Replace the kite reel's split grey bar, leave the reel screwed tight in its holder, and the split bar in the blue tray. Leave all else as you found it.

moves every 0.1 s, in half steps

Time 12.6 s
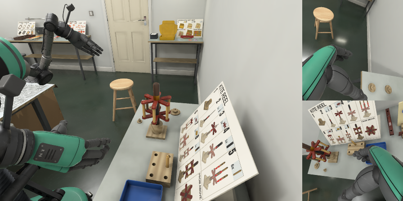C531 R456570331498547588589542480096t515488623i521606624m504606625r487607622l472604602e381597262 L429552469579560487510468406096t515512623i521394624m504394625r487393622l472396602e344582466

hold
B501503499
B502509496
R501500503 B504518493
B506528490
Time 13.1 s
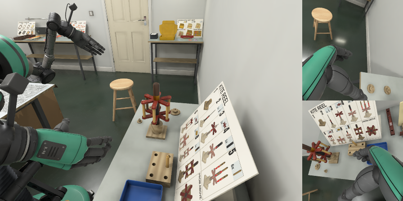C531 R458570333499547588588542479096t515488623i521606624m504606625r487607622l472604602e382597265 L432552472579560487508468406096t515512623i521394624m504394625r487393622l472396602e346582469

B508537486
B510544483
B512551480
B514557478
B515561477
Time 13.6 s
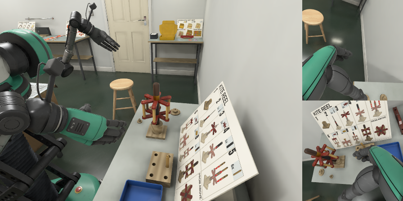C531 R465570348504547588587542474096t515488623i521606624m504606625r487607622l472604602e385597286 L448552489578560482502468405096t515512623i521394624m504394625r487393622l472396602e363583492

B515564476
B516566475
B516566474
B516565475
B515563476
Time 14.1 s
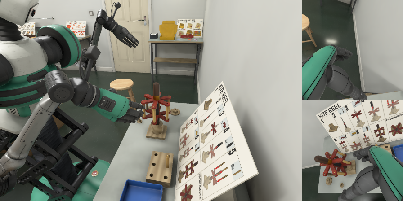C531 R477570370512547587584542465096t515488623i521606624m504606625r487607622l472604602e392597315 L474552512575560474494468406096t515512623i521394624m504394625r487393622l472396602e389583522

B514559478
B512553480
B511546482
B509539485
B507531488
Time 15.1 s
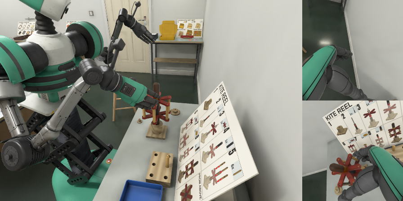C531 R491570389520547586581542458096t515488623i521606624m504606625r487607622l472604602e401597342 L499552530573560468485468406096t515512623i521394624m504394625r487393622l472396602e416583548

hold
hold
E494501
E472503
E440507
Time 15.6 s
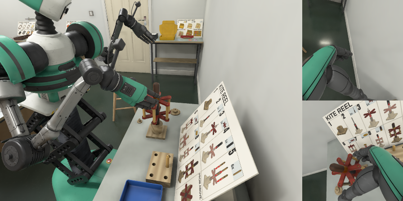C531 R491570389520547586581542458096t515488623i521606624m504606625r487607622l472604602e401597342 L500552530573560468485468406096t515512623i521394624m504394625r487393622l472396602e416583548

E406511
E381513
E370514
E377514
E399512
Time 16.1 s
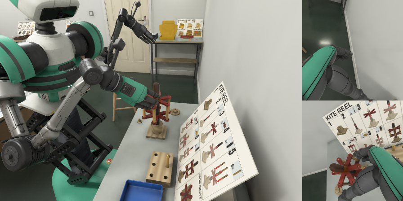C531 R491570389520547586581542458096t515488623i521606624m504606625r487607622l472604602e401597342 L500552530573560468485468406096t515512623i521394624m504394625r487393622l472396602e416583548

E435508
hold
hold
hold
hold
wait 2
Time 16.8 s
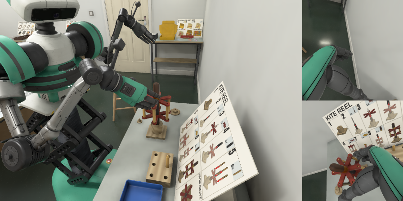C531 R491570389520547586581542458096t515488623i521606624m504606625r487607622l472604602e401597342 L500552530573560468485468406096t515512623i521394624m504394625r487393622l472396602e416583548

hold
L501500497
L503502493500504500500
L507506484499512503500e509506495
L511510472499518506500e519508493
L516514462500524507500e525510491
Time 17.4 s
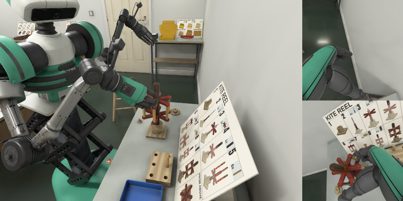C531 R491570389520547586581542458096t515488623i521606624m504606625r487607622l472604602e401597342 L501554525568562461477467408096t515512623i521394624m504394625r487393622l472396602e418583547

L519514451500530507500e530510488
L521514438500536507500e536512485
L520514429500542507500e539512483
L519514420501548506500e544512480
L517510410503552505500e550510479
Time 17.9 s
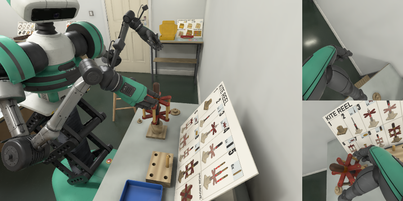C531 R491570389520547586581542458096t515488623i521606624m504606625r487607622l472604602e401597342 L506558506544566440447465423096t515512623i521394624m504394625r487393622l472396602e428586543

L515504402504556502500e555506475
L512500397504560500500e559504471
L508494394506560499500e563500468
L505488394507558496500e564496467
L501484394508558490500e564490463
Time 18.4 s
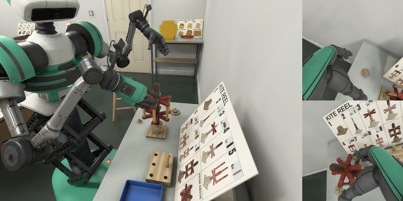C531 R491570389520547586581542458096t515488623i521606624m504606625r487607622l472604602e401597342 L508557477509570430414470459096t515512623i521394624m504394625r487393622l472396602e444586536

L498480393509556488500e564488463
L494476395510554487500e563480461
L492474399512552485500e563472461
L487474402515550482500e560468463
L481476408516548481500e555462464
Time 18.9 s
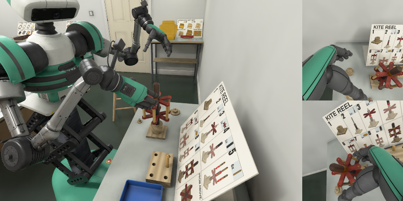C531 R491570389520547586581542458096t515488623i521606624m504606625r487607622l472604602e401597342 L505552451487580441401485502096t515512623i521394624m504394625r487393622l472396602e461579526

L480478414518546480500e552456466
L480480421521544480500e547452469
L478484429521542480500e542448472
L478486438521538480500e533446477
L482492448523534481500e529446478
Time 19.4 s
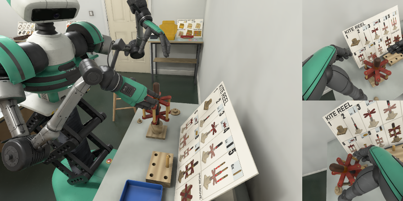C531 R491570389520547586581542458096t515488623i521606624m504606625r487607622l472604602e401597342 L500548432483592466408498538096t515512623i521394624m504394625r487393622l472396602e473566518

L484492456522530482500e523444481
L489496462522526482500e519448486
L491498470520522483500e515450486
L495498477519518486500e512456493
L497498483518516487500e509460495
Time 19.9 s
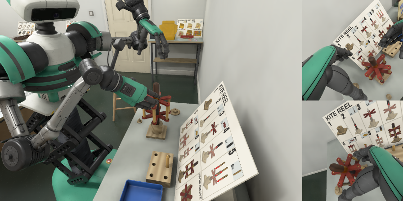C531 R491570389520547586581542458096t515488623i521606624m504606625r487607622l472604602e401597342 L498548425493599488418501557096t515512623i521394624m504394625r487393622l472396602e479552514

L500500488516514488500e506464494
L500498493513510490500e502468496
L501500494510508494500e501474497
L500500496509506495500
L501500497507504496500e502488499
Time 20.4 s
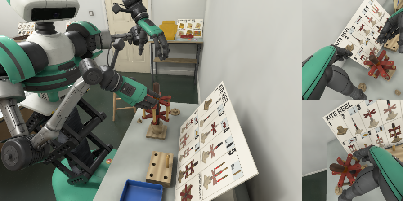C531 R491570389520547586581542458096t515488623i521606624m504606625r487607622l472604602e401597342 L498548423499600500423500564096t515512623i521394624m504394625r487393622l472396602e480544512

hold
hold
hold
hold
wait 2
Li501500500m501500500r500516501l500505502
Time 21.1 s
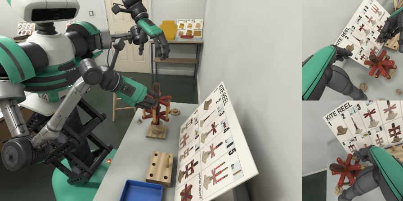C531 R491570389520547586581542458096t515488623i521606624m504606625r487607622l472604602e401597342 L498548423500600500423500564096t515512623i521394624m504394625r487393622l472396602e480543512

Li502500500r500543492l502529507
Li502500500m502500500r502561465l506557491
Lr503546448l507557463
Ll504531455
Ll500506469
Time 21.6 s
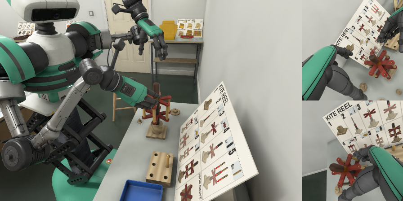C531 R491570389520547586581542458096t515488623i521606624m504606625r487607622l472604602e401597342 L498548423500600500423500564096t515512623i523394624m506394625r490460573l479462572e480543512

Ll500500490
Lt500499500i500505501m500502500r500499496l501499496
R499500494497502499500 L500502496t500493501i500510501m500507500
R497502488494504499500 L502508487t500489501i501514501m500512500
R494506475492508498500 L506518475t500485501i501512500m500512500l500500499
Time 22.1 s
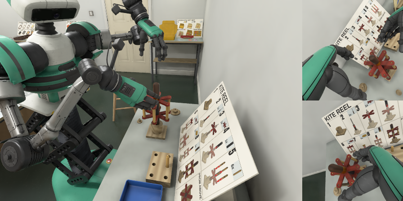C531 R491570388521549585580541456096t515488623i521606624m504606625r487607622l472604602e400597341 L498549422500600500423500564087t515505624i523405626m506401625r490460567l479461560e480543511

R491508463487514498500 L507528463t500488500i500511500m500512500
R487510449482518497500 L509538450t500488500i500511500m500512500
R486512438479522496500e463496478 L511544442499500498500t500487500i500510500m500512500
R483516435476524496500e460496480 L511544442t500494500i500505500m500506500
R483516435475524497500e459496479 L510536452t500496500i500503500m500505500
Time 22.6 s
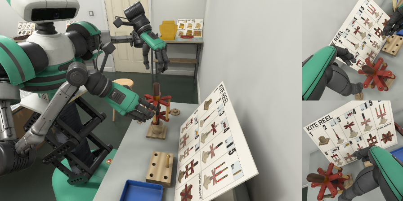C531 R488574373537561570572529437096t515488623i521606624m504606625r487607622l472604602e392596335 L502558409500600500423500564051t515486624i524422626m506419625r490460566l479461560e483547502

R483516435475522497500e460494477 L507526465t500499500m500501500
R486516436476522496500 L504516479t501486499i499508499m500507499r500500498l500500499
R486516436476524496500 L501508490t500498500i500501500m500502500r500500499l500501500
R486516438476524496500 Li500498500l500500501
R487514445478520495500 Lr500500501l500500501
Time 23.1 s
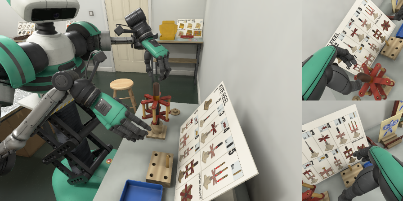C531 R485579355552572546557511418096t515488623i521606624m504606625r487607622l472604602e381594330 L503563403500600500423500564043t515481624i524424625m506423625r490460565l479461560e484548498

R490512452482518497500e472498493
R493508466487514498500e485500498
R496506479490508499500e490500499
R498504489
hold
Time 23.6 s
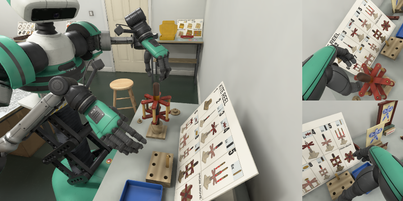C531 R484581346558575532548500413096t515488623i521606624m504606625r487607622l472604602e376593328 L503563404500600500423500564046t515484624i524423625m506423625r490460566l478461560e484548498

hold
L500500500498522501500
L500500500498546501500
L501500502500568500500
L500498500500582500500
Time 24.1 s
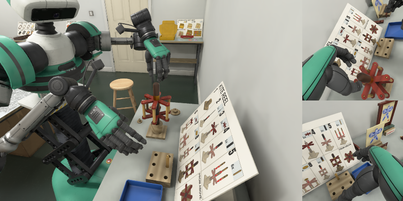C531 R484581346558575532549500413096t515488623i521606624m504606625r487607622l472604602e376593328 L503563404500600500446500584046t515484624i524423625m506423625r490460566l478461560e483550501

L500498500500588500500
L500498500501586502500
L500498500498580501500
L500502500498574501500e504500469
L503510505500560500500
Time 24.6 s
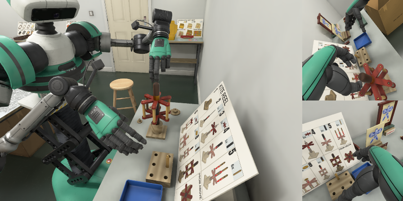C531 R484581346557575532548500413096t515488623i521606624m504606625r487607622l472604602e376593328 L503563404500600500518500598046t515484624i524423625m506423625r490460566l478461560e483553496

L505518509500544500500
L506526510500538500500
L505528509500538500500t500497500i500503500m500503500
L503528505500538500500t500494500i500502500m500502500l500500499
L501530502500536500500t501484497i499507499m500507498r500500498l501500498
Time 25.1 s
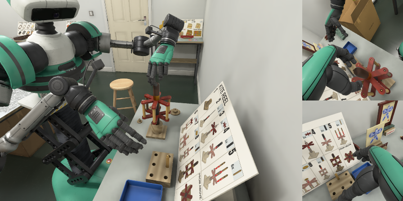C531 R484581346557575532548500413096t515488623i521606624m504606625r487607622l472604602e376593329 L504569406500600500554500584041t515481624i524425625m506425625r490460566l478461560e484555491

L500532500501536502500t499500500i500501500m500501500r499500500l501500500
L500532500501534502500t500505500
L500520500500522500500r500500501l500500501
hold
hold
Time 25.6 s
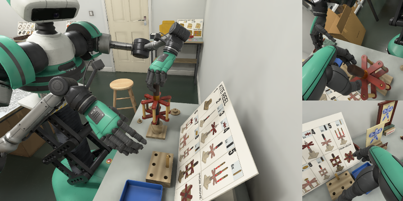C531 R484581346557575532549500413096t515488623i521606624m504606625r487607622l472604602e376593328 L504576405499600500572501569040t515481624i524426625m506426625r490460566l479461560e484557485

hold
hold
L499500498501500497500t500498500i500503500m500503500
L497500495t500493500i500508500m500508500
Lt500489500i500512500m500512500
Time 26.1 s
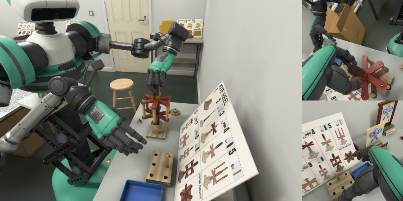C531 R484581346557575532549500413096t515488623i521606624m504606625r487607622l472604602e376593328 L504576405500600500572500570034t515479624i524429625m506430625r490460566l479461560e484557485

Lt500490501i500511500m500510500
Lt500492501i500506500m500505500
Lt500497499i499503499m500501499
Lt501486495i498508497m500506497r500500497l500500498
L500500500500498500500t503476490i498513495m500511494l501500497
L498500501500486500500t503475490i498514495m500511495r500500497
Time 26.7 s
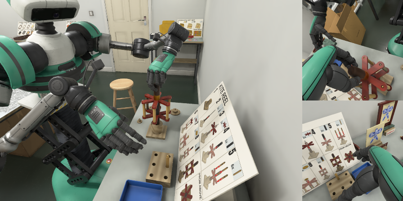C531 R484581346557575532549500413096t515488623i521606624m504606625r487607622l472604602e376593328 L503576405500600500571499570019t515471624i524436626m506438625r490460564l479461558e484557485

L498498501500472500500t503473490i498517495m499513495r500500497l501499497
L499498503500456500500r500500497
L501498502500444500500t504481494i498512496m499510496r500500497l500500498e496504551
R500498500500502500500 L501500502500428500500t506479494i497512496r500500497l500500498
L499500503500414500500t507477492i497513495m500510496l500500498
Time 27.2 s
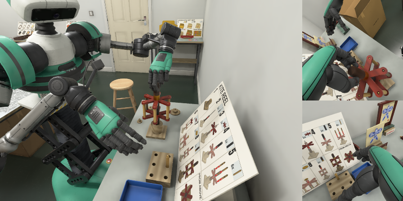C531 R484581346558575532548500412096t515488623i521606624m504606625r487607622l472604602e376593328 L504576405500600501535499594018t513471624i524437626m505439625r490460560l479460554e483559496

L500500504500406500500t507474491i497515495m500511496r500499497l500499498
R498500501 L499500503502402499500t507472490i497516494m500512495l500499498
L499500503502400499500
L498500501499400498500r499499499l500499499
L498500501499400498500
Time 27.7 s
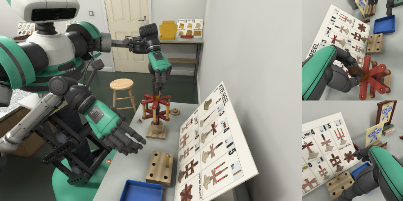C531 R483581346558575531548500412096t515488623i521606624m504606625r487607622l472604602e376593328 L504575406499600500449499586018t514471624i524437626m506440625r490459557l478459551e481557505

L498500501502398499500
L498500501502398499500r500498499e514482442
L498500501502400499500
L498500501503400501500e512462424
L498500501503400501500e510432425
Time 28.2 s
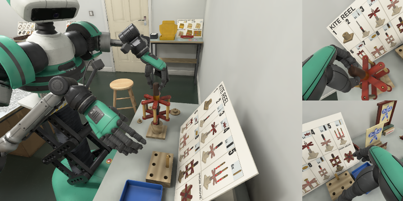C531 R483581346558575531548500412096t515488623i521606624m504606625r487607622l472604602e376593329 L503575406499600499401499511018t515471624i524437626m506440625r490457556l478458551e484552491

L498502501504398500500e503406425
L498502501504398500500e492388425
L500502500503398501500e478384426
L501500502503402501500e468398426
L501500502503416501500e470432436
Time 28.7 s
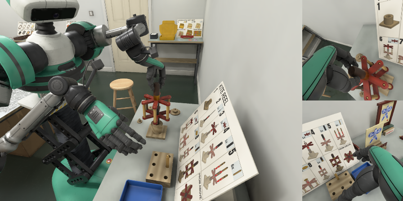C531 R483581346558575531548500412096t515488623i521606624m504606625r487607622l472604602e376593329 L502575405500600499431499428018t515471624i524437626m506440625r490457556l478458551e481525472

Re498496501 L503500501502434499500e474458450
L501500502500462500500
R501500502 Lt507472489m500510495
hold
hold
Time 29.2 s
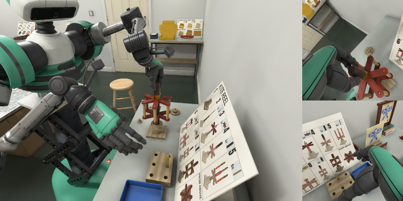C531 R484581346558575531548500412096t515488623i521606624m504606625r487607622l472604602e376593329 L502575406500600499456499410018t515471624i524437626m506440625r490457556l478458551e478520466

hold
Lt503481494i498511496m500507497e496490500
L503502501500506500500t500496499i499503499m500502499e492480502
L503502501500532500500t499501500i500499500m500499500e486458511
L501502502500562500500t499501500m500498500e487450536
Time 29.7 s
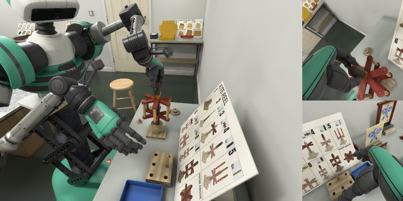C531 R484581346558575532548500412096t515488623i521606624m504606625r487607622l472604602e376593328 L503575405500600499448499415020t516473624i525436626m506440625r490457556l478458551e476515467

L500502504500588500500t500501500i500498500m500497500
L499500503499606503500t500501500i500498500m500497500
L500498500499612503500t500505500i500494500m500493501r500501502l500501501
L500498500498612501500t499504500i499496500r500504503l500501503
L500498500497612499500t499502500m500495500r500501505
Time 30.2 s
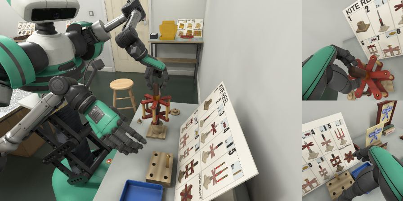C531 R484581346558575532548500412096t515488623i521606624m504606625r487607622l472604602e376593329 L503576406499600501400499491031t515477624i524430626m506432625r490459557l478459552e477512488

L500498500497612499500t500499500r500501504l501502506e500530603
L499498498498610501500r500499505l501500503
L501498497498608501500t500499500l500500503
L502500499497604502500r500500502l500500502e498542558
L503498498497598502500r500500502
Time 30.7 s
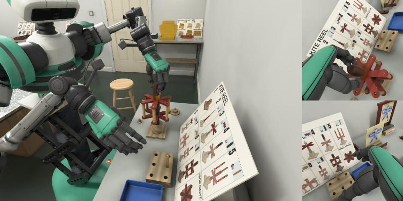C531 R484581346558575531548500412096t515488623i521606624m504606625r487607622l472604602e376593329 L503576406500600502439498579032t515477624i524430626m506430625r490459564l478460558e477522509

L502496496497594502500
L502498496497592502500r500500502l501500501e519570493
L503498498498594501500r500501501e526584470
L502500499499602503500
L499498498499606503500t500497500i500505499m500503500
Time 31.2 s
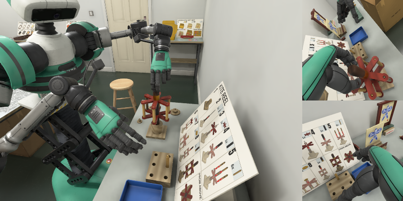C531 R484581346558575531548500412096t515488623i521606624m504606625r487607622l472604602e376593328 L504575405501600501523498597032t515477624i524430626m506430625r490460566l479461559e482538505

L498498497499598503500t500491500i500506499m500508500
L498498497499580503500t500495500i500506500m500504500
L499500498499546503500t500496500i500499500m500505500
L498500501t500497499i500501499m500501499
Lt500492498i499504499m500503499r500500498l500500499
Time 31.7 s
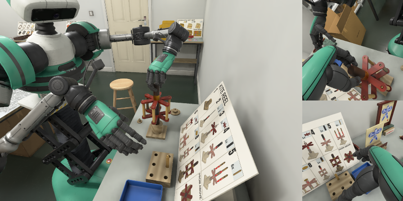C531 R484581346558575531548500412096t515488623i521606624m504606625r487607622l472604602e376593328 L503575405500600500572500570022t516472625i524433625m506436625r490460566l479461559e485541491

Lt500488497i499507499m500505498r500500497l500500497
Lt500491498i499505499m500504499r500500497
L500498500500488500500t500491498i499505499m500505499r500500497l501500497e498492513
L500500500502458499500r500500497
L501500502502428499500r500500497l501499498
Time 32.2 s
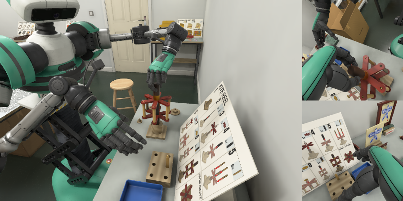C531 R484581346558575532548500412096t515488623i521606624m504606625r487607622l472604602e376593328 L504575405500600501562499579021t515471624i523435625m506436625r490460561l479461556e484540495

L500500504500404500500t501489497i500505499m500505498r500500497l500500498e484482580
L500500504499394498500t502487496i499506498l500500498
L499500503499396498500t503486496i499507498m500506497r500499497l500500498
L498502501500400500500l500499498
L498500501500402500500e489462516
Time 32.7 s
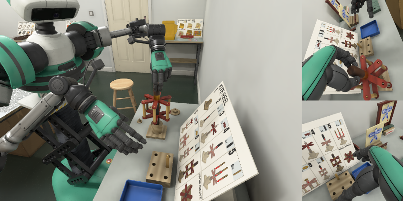C531 R484581346558575531548500412096t515488623i521606624m504606625r487607622l472604602e376593329 L504575406500600501476499597020t514470624i524435625m507436625r490459557l479460552e480534510

L498500501500402500500m499506498r499499499l500499499
L498502501502396499500
L498500501502390499500e507460446
L499500503503388498500r500498499l500499499
L501500502503386498500e507462409
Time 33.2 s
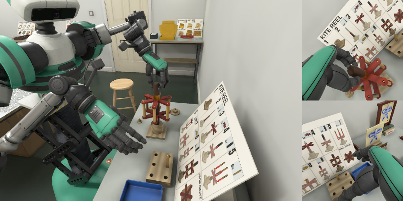C531 R484581346558575531548500412096t515488623i521606624m504606625r487607622l472604602e376593329 L503575406499600500407499536020t515470624i524435625m506437625r490458556l478458551e480524501

L500502500503386498500
L500500500503386498500e499482392
L498500501504386500500e487472391
L498502501504386500500e467448393
L498500501503396501500e466458406
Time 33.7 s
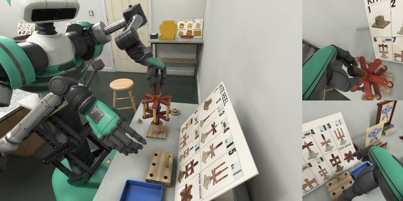C531 R484581346558575531548500412096t515488623i521606624m504606625r487607622l472604602e376593328 L503575406500600499422499438020t515470624i524435625m506437625r490457556l478458550e478515475

L498500501503410501500t503488496i499506498m500505498e473482422
L500500500503442501500t501495499i499503499m500502499e481492450
Lt500501500i500499500m500499500
L499500503500518500500
L499500503500554500500t500501500i500498500m500498500
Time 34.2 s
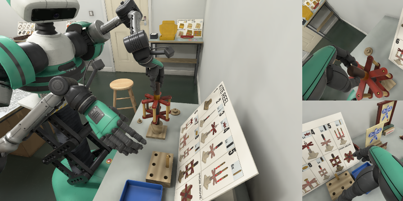C531 R484581346558575532548500412096t515488623i521606624m504606625r487607622l472604602e376593329 L503575405500600499451499413023t515472624i524434625m506436625r490457556l478458550e474512465

L501500502500582500500t500501500i500498500m500498500e505480558
L501500502498602501500t500503500i500497500m500496500
L499498503498610501500i500498500m500497500e507486595
L499498503498612501500
L500498500498614501500m500499500r500502504l500502504e504512606
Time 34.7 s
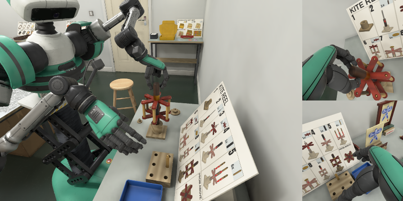C531 R484581346558575532548500412096t515488623i521606624m504606625r487607622l472604602e376593329 L503575406499600500401499485030t515476624i524431625m506432625r490457556l478458550e476509486

L500502500498614501500l500501503
L500500500498612501500m500499500r500501503l501503503e500536596
L501498497498610501500r500501505l501501504
L501498497498604501500l500500503
L502498499496596500500r500501504l500500503
